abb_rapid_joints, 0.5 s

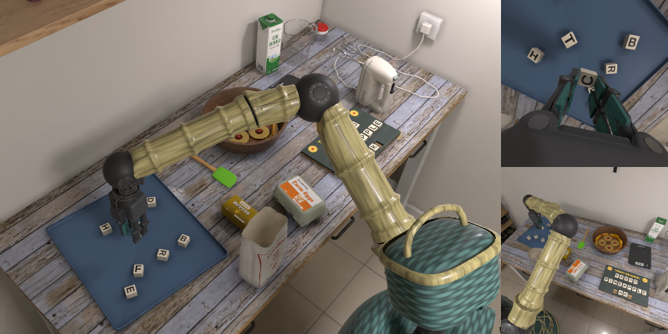R joints 128 21 56 91 -54 -74 145, 775 -16 119, 0 1 -100, -100 2 0, 27. Torso joints 480. Base. Camera 147 506 1217, 33 -59 -74, -85 -52 4
MoveAbsJ [127.8,21.1,56.4,90.8,-53.8,-74.2,144.9], vmax, fine, tool0;
g_MoveTo 26.9;
Set_torso [480.0];
Set_base [0.0,0.0,0.0];

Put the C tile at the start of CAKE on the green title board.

MoveAbsJ [133.5,33.4,52.8,103.7,-56.6,-74.2,145.7], vmax, fine, tool0;
g_MoveTo 0.0;
Set_torso [481.0];
Set_base [-0.1,0.0,0.0];
